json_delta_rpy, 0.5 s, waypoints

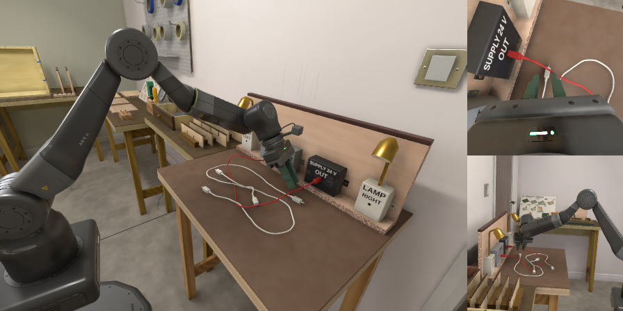R 734 -184 61, 26 -49 -83, -88 -48 0, 25. Base. Camera 296 -590 425, 44 78 -44, 88 -48 3

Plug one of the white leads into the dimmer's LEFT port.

{"arm": {"position": {"x": -0.8, "y": 4.7, "z": -9.8}, "rotation": {"roll": 0.0, "pitch": 0.0, "yaw": -13.5}}}
